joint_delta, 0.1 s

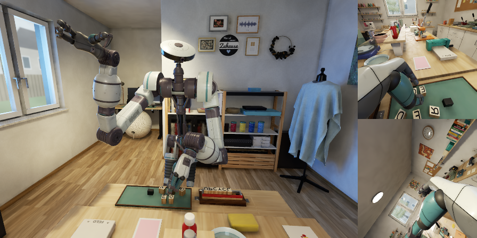R joints 65 16 -1 127 13 -75 101, 705 -222 710, 75 64 16, 63 -77 12, 119, tips 21 -14 152, 30 130 154, 6 130 155. L joints 22 12 -13 121 15 -81 44, 631 83 53, 10 -46 -88, -97 -23 1, 18, tips 21 -31 153, 23 -85 155, 8 -54 93. Torso joints 537. Base. Camera 1339 273 546, -95 -20 -22, -21 98 1

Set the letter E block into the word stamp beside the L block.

Rt500500500i500500500m500500500 L504504492494499506507499t500500500i500500500m500500500 B500500500
